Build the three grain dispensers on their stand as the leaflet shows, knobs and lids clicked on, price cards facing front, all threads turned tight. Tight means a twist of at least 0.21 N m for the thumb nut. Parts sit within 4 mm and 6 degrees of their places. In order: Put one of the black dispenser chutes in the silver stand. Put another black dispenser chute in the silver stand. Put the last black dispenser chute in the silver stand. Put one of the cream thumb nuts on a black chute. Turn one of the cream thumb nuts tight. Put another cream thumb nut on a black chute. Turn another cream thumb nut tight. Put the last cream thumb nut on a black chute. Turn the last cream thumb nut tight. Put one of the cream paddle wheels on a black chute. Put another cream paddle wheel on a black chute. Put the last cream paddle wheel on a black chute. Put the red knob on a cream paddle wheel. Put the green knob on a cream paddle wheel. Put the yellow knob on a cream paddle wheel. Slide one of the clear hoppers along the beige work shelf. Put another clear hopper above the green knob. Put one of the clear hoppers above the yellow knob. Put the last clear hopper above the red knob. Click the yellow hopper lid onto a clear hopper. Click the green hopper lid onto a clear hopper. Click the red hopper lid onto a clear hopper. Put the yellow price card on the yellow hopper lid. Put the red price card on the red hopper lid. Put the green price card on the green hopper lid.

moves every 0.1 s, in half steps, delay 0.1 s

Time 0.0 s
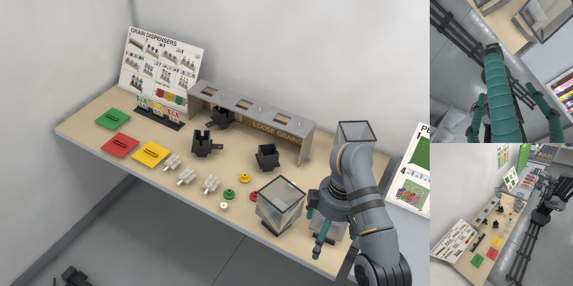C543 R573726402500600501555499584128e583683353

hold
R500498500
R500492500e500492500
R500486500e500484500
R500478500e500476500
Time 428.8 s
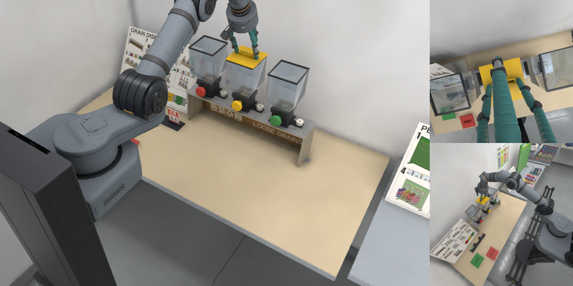C543 R533685576522591534598480490077e487606501

hold
hold
R500500498500500500513
hold
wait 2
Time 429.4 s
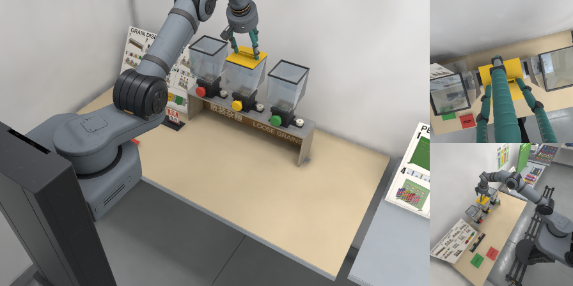C543 R533684576522591534598480490089e487606501

hold
hold
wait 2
R498476498
R493456491500500500503
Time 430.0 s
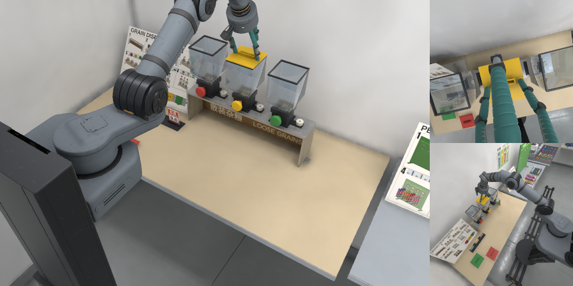C543 R533685576522591534598480490090e487606501

R480460471e491458466
R466480444
R453492420
R441500410
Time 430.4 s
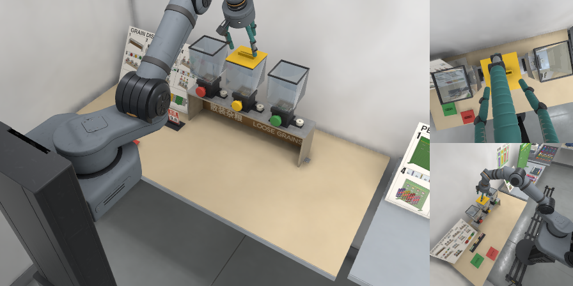C543 R528677570522591534597480490093e485597494

R430512415
R422526430
R416542455496502501500
R412558477
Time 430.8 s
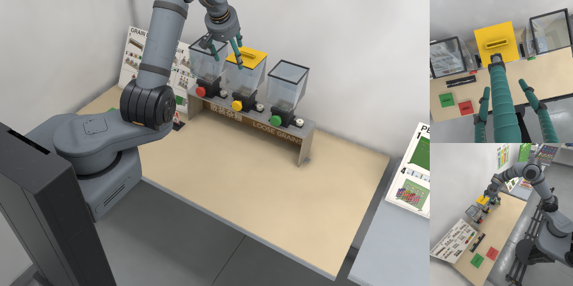C543 R513679552522591535597480490093e478583479

R413570501e465518529
R412574517498500500500e463536543
R416576524
R415576528
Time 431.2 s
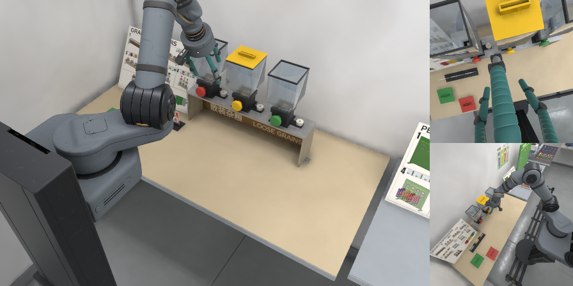C543 R494694552523591534597480490093e470586484

R417576530
R417576530
R419574530
R417576530
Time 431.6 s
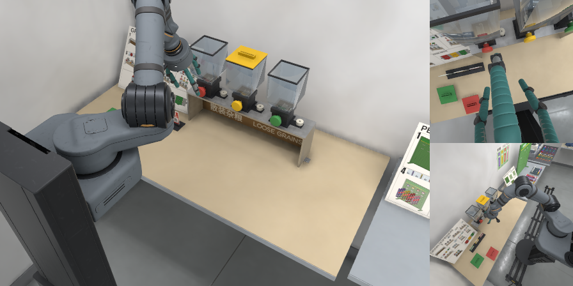C543 R476711558523592533597480490093e460599495

R417576530
R415576530502502500500
R416574532
R414576532
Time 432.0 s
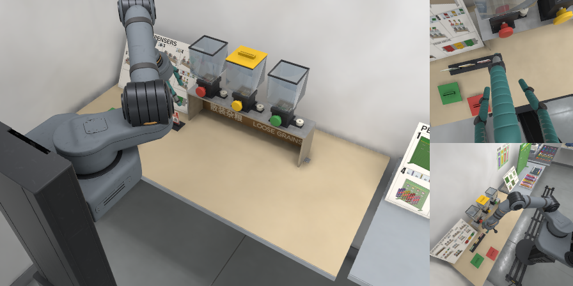C543 R455730565523592533597480489093e444619505

R416576532
R416574532
R417574530
R417574530
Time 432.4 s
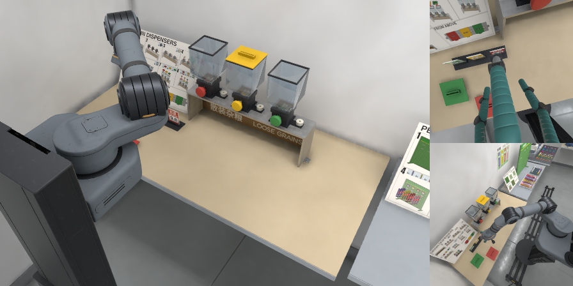C543 R439745571523592532597480489093e433632511

R417576530
R416576532
R423570529
R432558524502500500500
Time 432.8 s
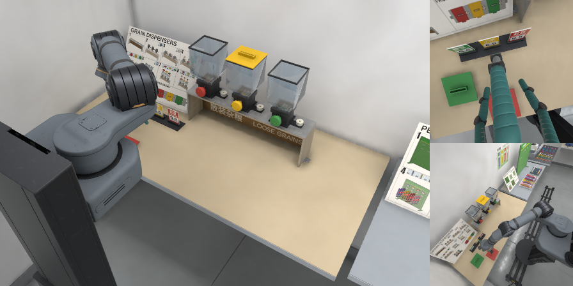C543 R421762578523592532597480489093e419650517

R459532514
R487508506
hold
hold
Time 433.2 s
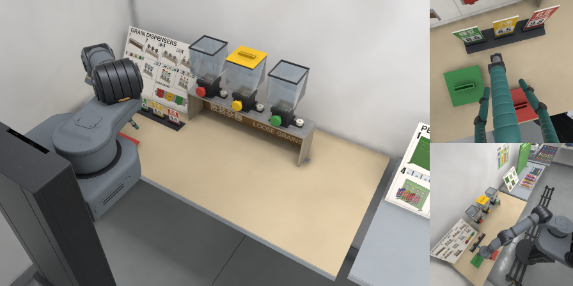C543 R411770581523592533597479488093e411660519

hold
hold
R498500502
R499500504
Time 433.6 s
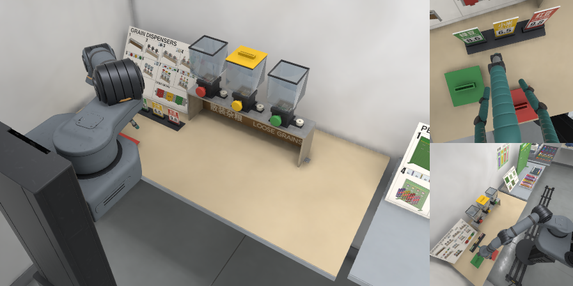C543 R411770581523592533597480488093e411660519

hold
hold
hold
R500500500 B500504500
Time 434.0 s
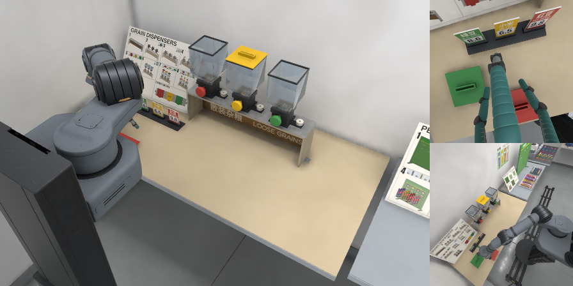C543 R411770582523592533597480488093e411661519

B500516500
B500532500
B500545500
B500551500
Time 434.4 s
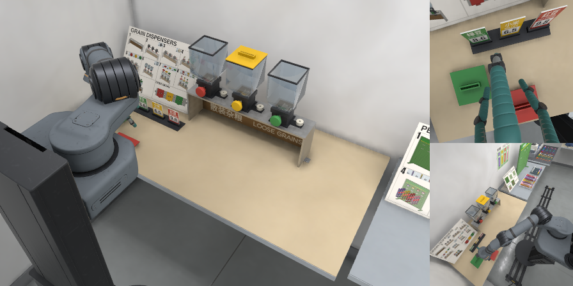C543 R406769585522592534597481488093e406661523

B499550501
B499541501
B500526500
hold
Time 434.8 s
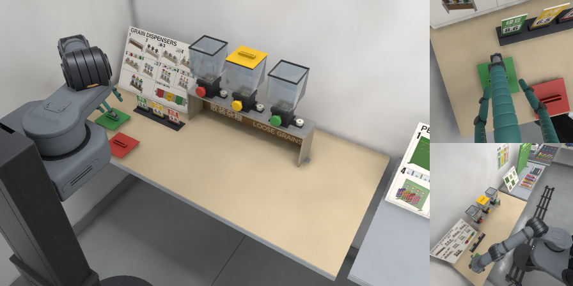C543 R387770597523592533597480489093e387661534

hold
hold
hold
hold
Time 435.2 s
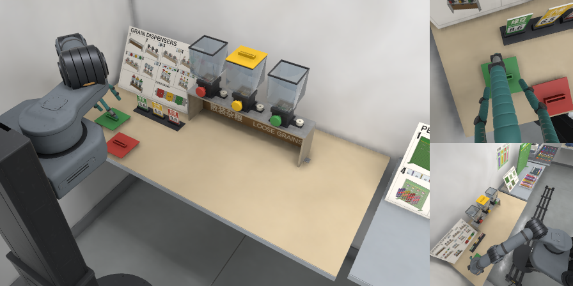C543 R387770598523592533597480488093e386661536

hold
hold
hold
hold
